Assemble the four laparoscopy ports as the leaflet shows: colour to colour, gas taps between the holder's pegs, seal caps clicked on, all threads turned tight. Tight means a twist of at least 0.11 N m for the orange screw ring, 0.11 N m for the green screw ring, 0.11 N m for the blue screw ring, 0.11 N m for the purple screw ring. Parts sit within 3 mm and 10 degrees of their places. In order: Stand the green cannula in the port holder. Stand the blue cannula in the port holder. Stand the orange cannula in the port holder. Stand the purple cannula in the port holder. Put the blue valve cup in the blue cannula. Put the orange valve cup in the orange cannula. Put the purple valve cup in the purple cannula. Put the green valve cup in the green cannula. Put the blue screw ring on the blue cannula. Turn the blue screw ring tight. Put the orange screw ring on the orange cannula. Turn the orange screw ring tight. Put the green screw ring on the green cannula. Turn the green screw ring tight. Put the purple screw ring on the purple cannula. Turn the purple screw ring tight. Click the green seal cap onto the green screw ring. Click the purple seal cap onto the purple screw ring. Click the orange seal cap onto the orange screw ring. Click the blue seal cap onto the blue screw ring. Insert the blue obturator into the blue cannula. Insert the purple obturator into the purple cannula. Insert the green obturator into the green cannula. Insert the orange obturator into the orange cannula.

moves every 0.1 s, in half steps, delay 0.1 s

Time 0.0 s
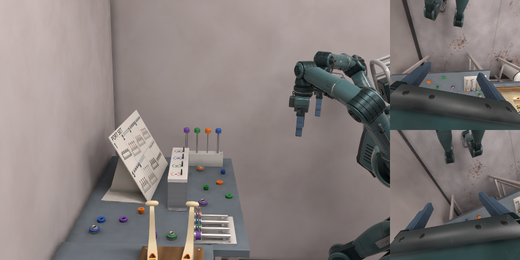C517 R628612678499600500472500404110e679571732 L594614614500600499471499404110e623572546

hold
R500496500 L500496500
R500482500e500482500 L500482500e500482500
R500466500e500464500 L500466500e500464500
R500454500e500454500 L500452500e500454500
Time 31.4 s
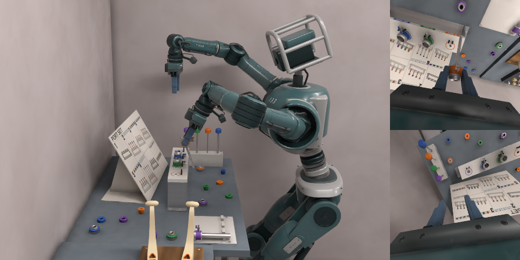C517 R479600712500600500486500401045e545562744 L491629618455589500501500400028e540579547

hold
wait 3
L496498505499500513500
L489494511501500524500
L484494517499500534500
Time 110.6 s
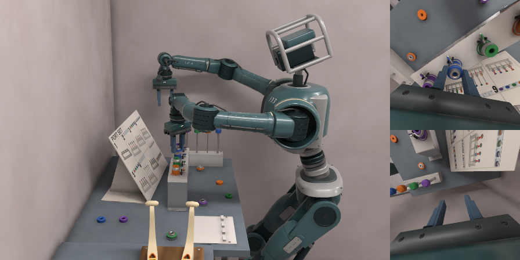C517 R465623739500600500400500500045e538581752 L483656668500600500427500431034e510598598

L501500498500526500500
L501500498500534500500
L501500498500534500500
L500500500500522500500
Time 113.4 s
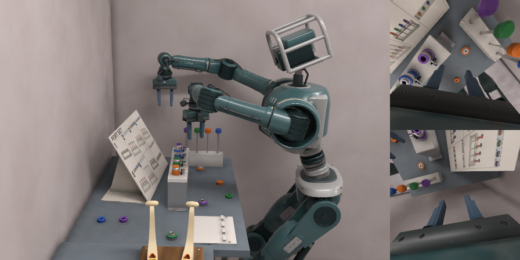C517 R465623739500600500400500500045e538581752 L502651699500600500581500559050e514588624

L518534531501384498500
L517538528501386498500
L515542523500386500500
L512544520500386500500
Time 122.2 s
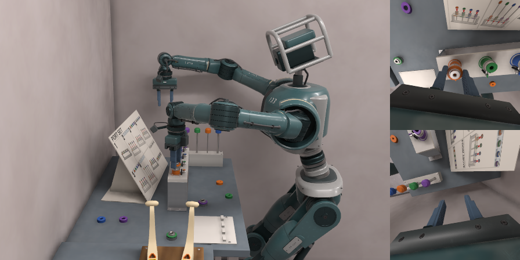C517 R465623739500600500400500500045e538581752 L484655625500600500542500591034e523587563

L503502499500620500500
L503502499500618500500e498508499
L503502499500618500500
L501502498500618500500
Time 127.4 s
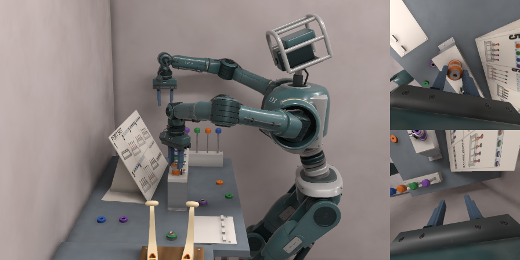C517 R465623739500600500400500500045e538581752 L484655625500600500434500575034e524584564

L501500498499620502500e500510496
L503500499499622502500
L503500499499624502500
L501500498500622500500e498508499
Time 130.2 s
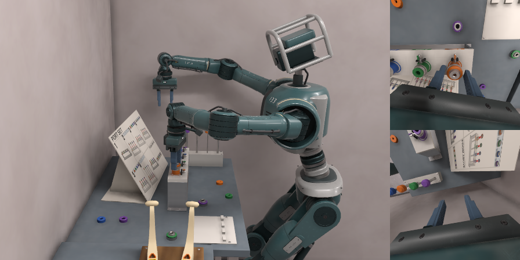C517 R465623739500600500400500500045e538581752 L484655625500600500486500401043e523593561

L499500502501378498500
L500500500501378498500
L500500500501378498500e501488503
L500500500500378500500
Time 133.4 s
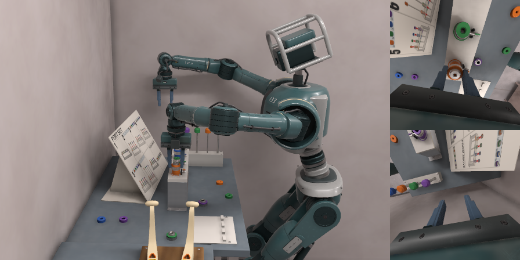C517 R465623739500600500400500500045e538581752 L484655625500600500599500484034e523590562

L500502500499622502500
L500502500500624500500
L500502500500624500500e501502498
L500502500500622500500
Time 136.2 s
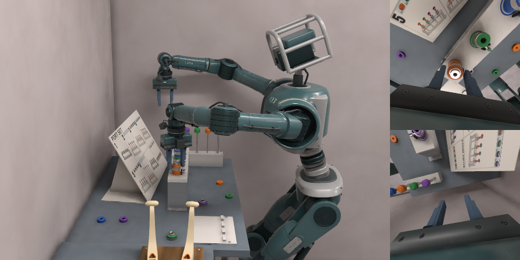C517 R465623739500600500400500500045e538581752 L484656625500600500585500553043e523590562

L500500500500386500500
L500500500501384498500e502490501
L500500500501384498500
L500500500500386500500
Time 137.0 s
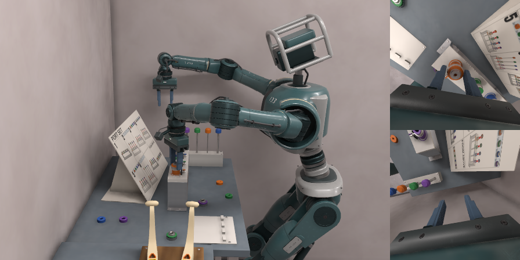C517 R465622739500600500400500500045e538581752 L484656625500600500443500582036e524585563

hold
L500500500500508500500
L500500500500548500500
L500500500499590502500
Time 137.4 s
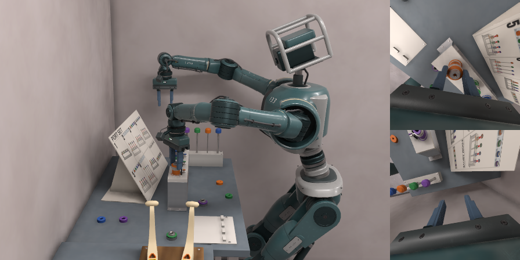C517 R465623739500600500400500500045e538581752 L484656625500600500444500583035e524585563

L500500500499610502500
L501500498499612502500e498508499
L501500498500612500500
L500500500500614500500
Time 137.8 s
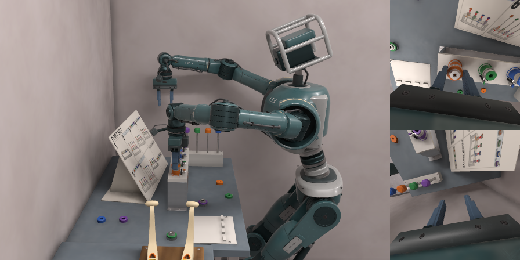C517 R465623739500600500400500500045e538581752 L484656625500600500519500598035e523587563

L500500500500616500500e501504498
L500500500499616502500
L500500500499614502500
L500500500500614500500
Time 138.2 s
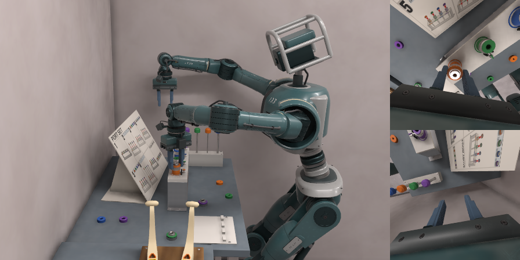C517 R465623739500600500400500500045e538581752 L484656625500600500586500551035e523588562

L500500500500614500500e498508499
L501500498500614500500
L503500499500614500500
L503500499500614500500e501504498
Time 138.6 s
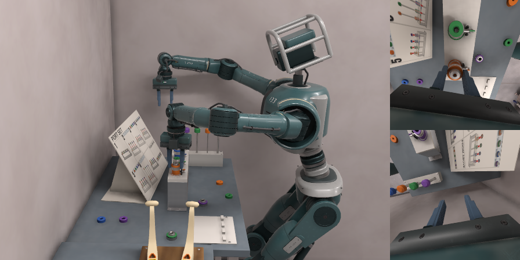C517 R465623739500600500400500500045e538581752 L484656625500600500595500470035e523591562

L502500501500616500500
L502500501500612500500
L503500499500592500500
L501500498500570500500e500498500
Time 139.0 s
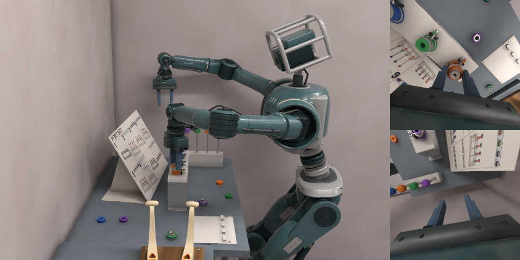C517 R465623739500600500400500500045e538581752 L484656625500600500544500410035e523592561

L501500498498562499500
L501500498498560499500
L501500498500558500500
L501500498500558500500
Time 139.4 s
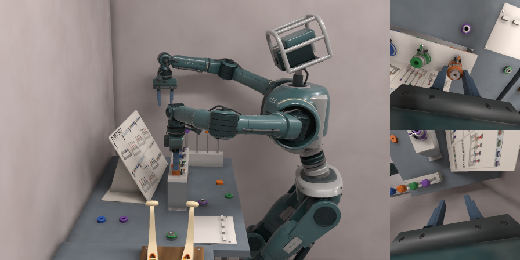C517 R465623739500600500400500500045e538581752 L484656625500600500499500400035e523593561

L501500498499558502500
L501500498497558501500
L501500498498560499500
L501500498498556499500e499496502
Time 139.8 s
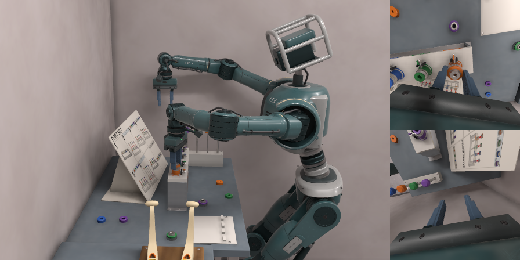C517 R465623739500600500400500500045e538581752 L484656625500600500458500409035e523594561

L501500498500536500500
L500500500500490500500
hold
hold
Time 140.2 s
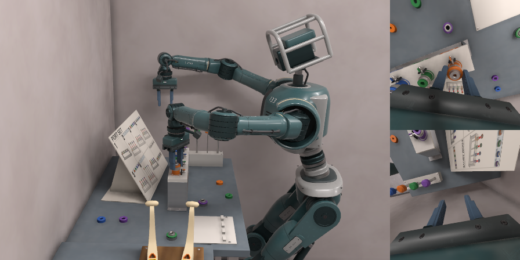C517 R465623739500600500400500500045e538581752 L484656625500600500448500415035e523594561

hold
hold
L499500502502512501500
L497500501501526503500
L497500501499534502500
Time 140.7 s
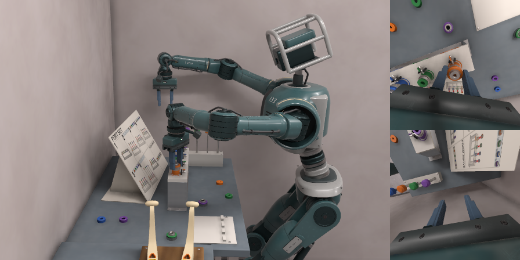C517 R465623739500600500400500500045e538581752 L484656625500600500443500418035e523594561

L499500502500532500500
L500500500500522500500
hold
hold
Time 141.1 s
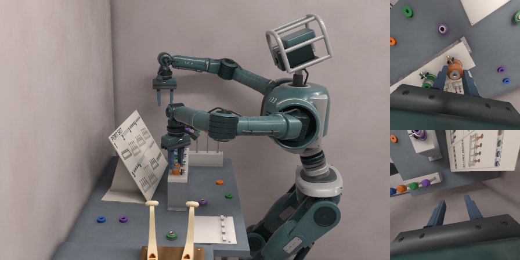C517 R465623739500600500400500500045e538581752 L484656625500600500429500430034e522594561

L500500500500500500510
L500500500500492500509
L501500498501450498500
L501500498501404498500
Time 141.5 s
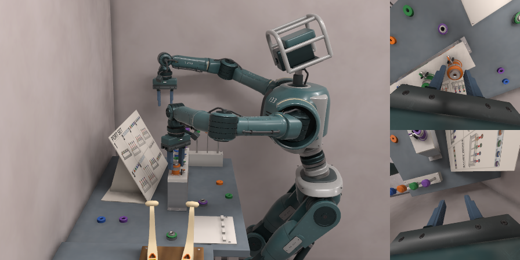C517 R465623739500600500400500500045e538581752 L484656625500600500434500425043e522594561

L500500500501384498500
L500500500501380498500
L500500500501378498500e502488501
L500500500499386497483
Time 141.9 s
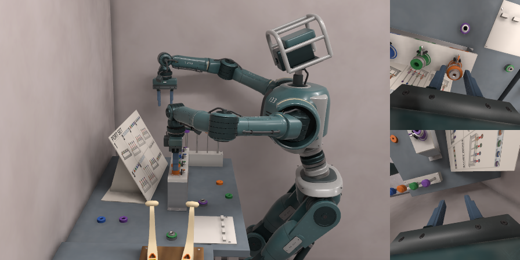C517 R465623739500600500400500500045e538581752 L484656625500600501511501401043e523594561

L500498500498426499500
L500500500500472500500
hold
L500500500500502500500
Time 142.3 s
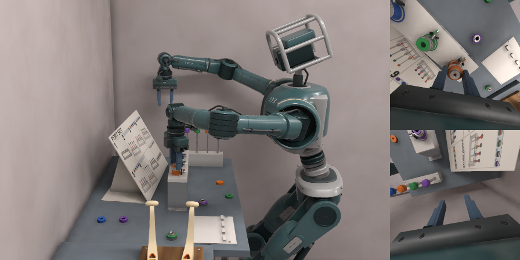C517 R465623739500600500400500500045e538581752 L484656625500600500553500415035e523592562

L500500500500516500500
L500500500500532500500
L500500500500540500500
L501500498499538502500
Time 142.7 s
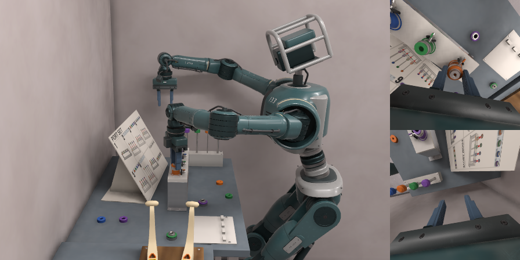C517 R465623739500600500400500500045e538581752 L484656625500600500540500408035e523593561

L501500498499526502500
hold
hold
L503500499500518500500
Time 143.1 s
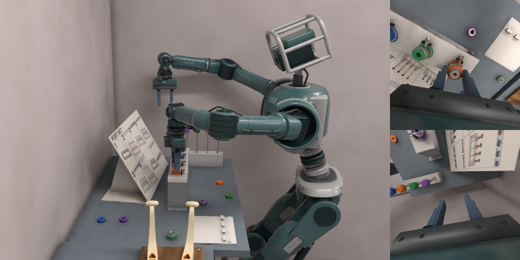C517 R465623739500600500400500500045e538581752 L483656625499600500526500403035e523593561

L503500499500530500500
L501500498500524500500
hold
hold
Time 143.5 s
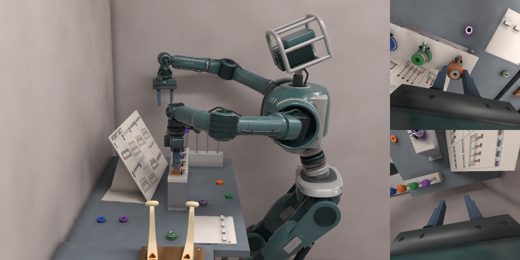C517 R465623739500600500400500500045e538581752 L484656625500600500513500401034e523594561

L501500498500502500513
hold
hold
hold
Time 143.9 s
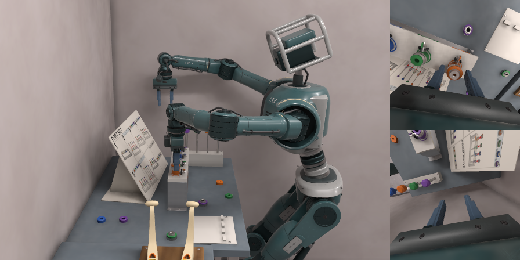C517 R465623739500600500400500500045e538581752 L484656625500600500512500401047e523594561

L500498500
L500488500
L499474497500496500500
L500452483500476500500
L500444463501452498500
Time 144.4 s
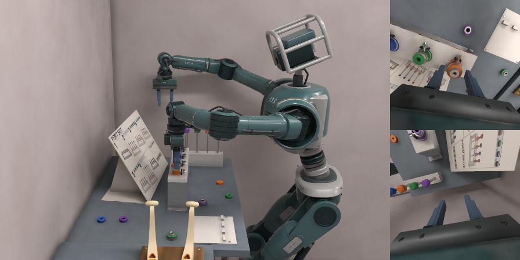C517 R465623739500600500400500500045e538581752 L484653625500600500513500401047e523593561

L501476427501430498500e537488455
L500518392501412498500
L500544375501402498500
L501550373501400498500
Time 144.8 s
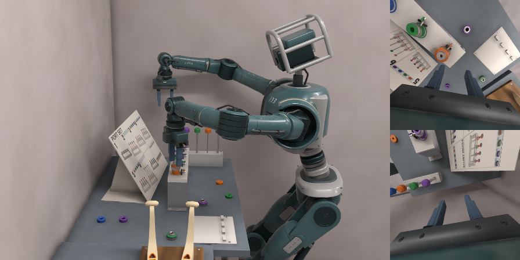C517 R465623739500600500400500500045e538581752 L484648610500600501557501418047e531591552

L501550373499400497500
L500548375498402499500
L501548373500400500500
L500552380500402500500e551516469
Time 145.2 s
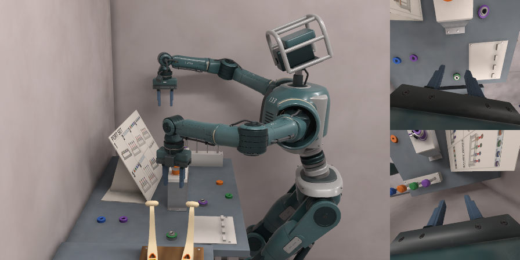C517 R465623739500600500400500500045e538581752 L484659583500600500598500478047e544598539

L499564405501410498500
L499574437501422498500
L500568468498452499500
L500548489497482501500
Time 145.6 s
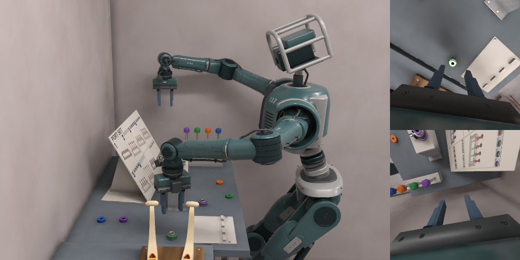C517 R465623739500600500400500500045e538581752 L485672563500600501590499543047e552602534

L498526499499496502500
hold
L499502502
hold
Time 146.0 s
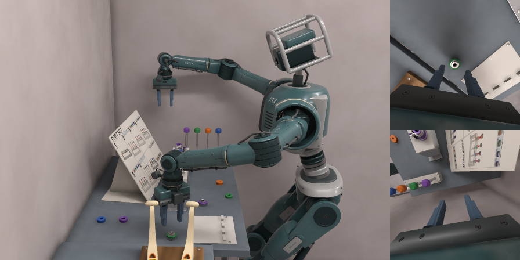C517 R465623739500600500400500500045e538581752 L485679561500600500586500551047e552603534

hold
hold
hold
L500520500
L501540498
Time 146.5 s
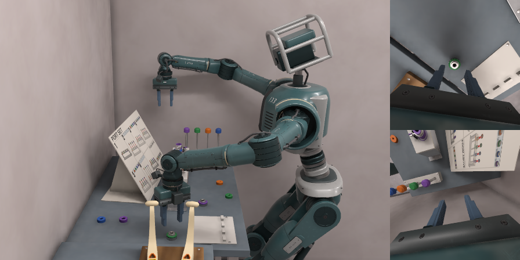C517 R465623739500600500400500500045e538581752 L484680561500600500586500550047e551603534

L501552498
L500552500
L500542500
L500526500500500500500
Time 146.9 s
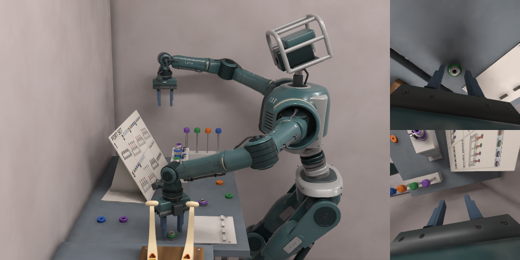C517 R465623739500600500400500500045e538581752 L485690561500600500586500550047e549606535

hold
hold
hold
L498500499500500500476
hold
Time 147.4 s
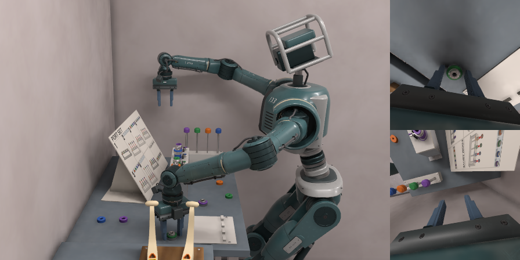C517 R465623739500600500400500500045e538581752 L485692561500600500586500550047e548607536

L500500500
hold
hold
hold
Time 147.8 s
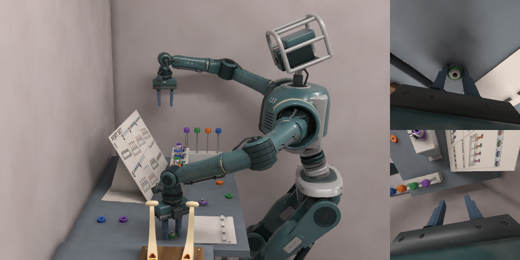C517 R465623739500600500400500500045e538581752 L485692561500600500586500550034e548607536

L500496500
L500488500500498500500
L499470502500488500500
L500448504500472500500
L501424513501452498500
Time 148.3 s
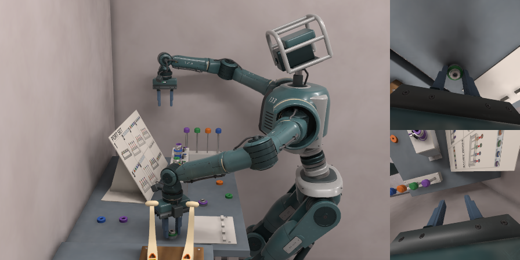C517 R465623739500600500400500500045e538581752 L485689561500600500585500553034e549606536

L500406528501434498500e507472498
L499396551499422497500
L501402578499416497500
L502416598501412498500
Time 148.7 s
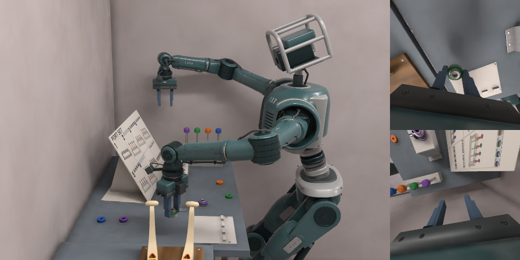C517 R465622739500600500400500500045e538581752 L484671567500600500553500585034e550601535

L501432612501410498500
L501444623501408496500
L499450627501408498500e437462555
L500452625501408498500
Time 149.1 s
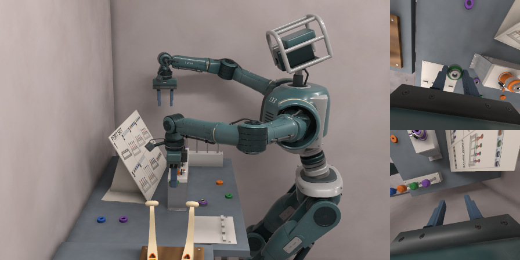C517 R465623739500600500400500500045e538581752 L484655591500600500490500600034e541595542

L500452625501408498500
L500452625501408498500
L500450625500408500500
L500452625500410500500e454454594
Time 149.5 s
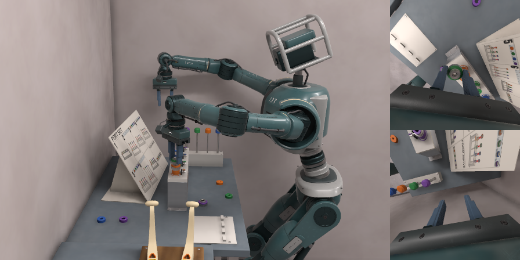C517 R465623739500600500400500500045e538581752 L484645617500600500431500572034e527587557

L499458622501412498500e461456599
L498484598501422498500
L498524564500438500500
L500546528502460501500
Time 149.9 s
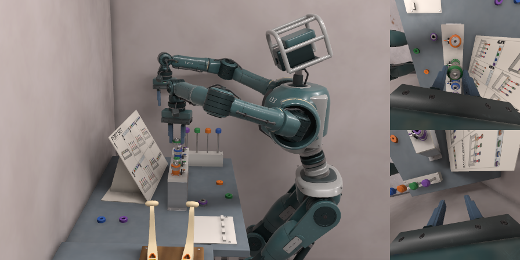C517 R465622739500600500400500500045e538581752 L483637642501600499402501517034e519579577

L499538508502482501500
L500520500
L500508500
hold
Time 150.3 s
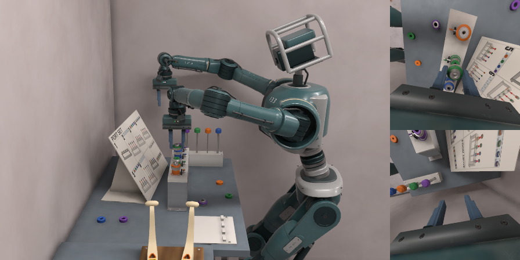C517 R465623739500600500400500500045e538581752 L483644646500600500400500499034e517581580

hold
hold
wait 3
L500520500
L500538500
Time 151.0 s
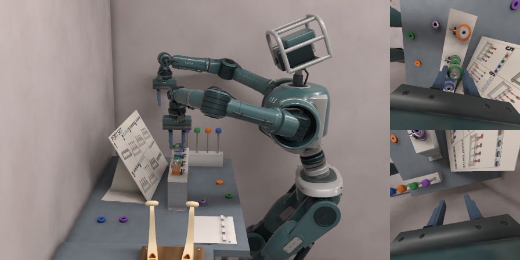C517 R465623739500600500400500500045e538581752 L483645646500600500400500500034e517581580

L500542500
L498532499
L500524500
L500518500
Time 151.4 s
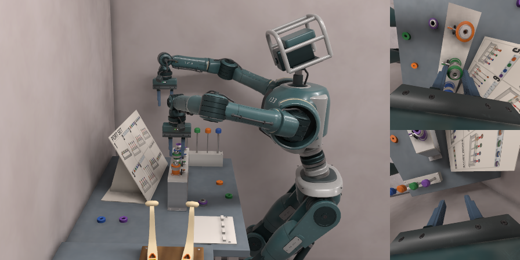C517 R465623739500600500400500500045e538581752 L483653646500600500400500500034e516584580

L500512500
L500508500500508500500
L500504500500548500500
L500504500500592500500
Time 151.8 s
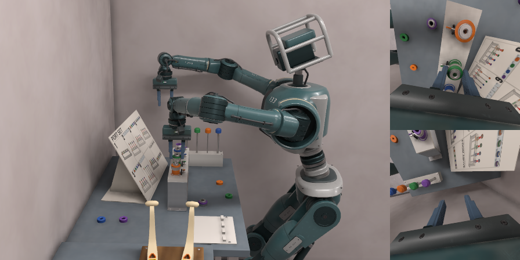C517 R465622739500600500400500500045e538581752 L483655646500600500400500506034e515586580

L500504500500614500500
L500504500502618501500e499508497
L500504500502620501500
L500504500500618500500
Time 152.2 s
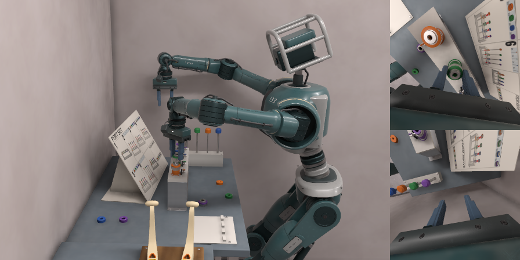C517 R465623739500600500400500500045e538581752 L483655646500600500435500576034e515588580

L502504501499620502500
L502504501501620503500
L503504499502620501500
L503504499500620500500e499510497
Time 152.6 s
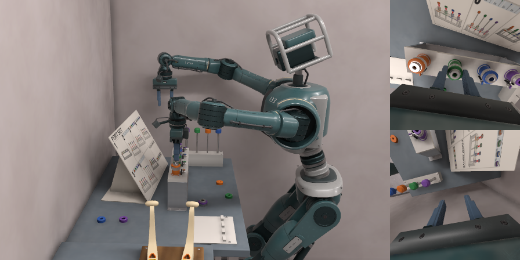C517 R465623739500600500400500500045e538581752 L483655646499600500516500599034e515590579

L503504499500620500500
L503504499500620500500
L501504498500620500500
L501504498500618500500e501504498
